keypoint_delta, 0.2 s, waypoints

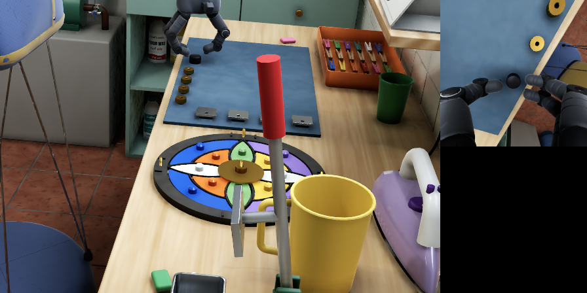R -19 647 1765, -1 100 0, -96 -1 -29, 38, tips 0 -31 159, 15 29 160, -15 29 160. Base. Camera 1522, 3 46 89, 100 -7 0

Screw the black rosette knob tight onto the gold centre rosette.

R500510501495501498504501500t500500500i500500500m500500500
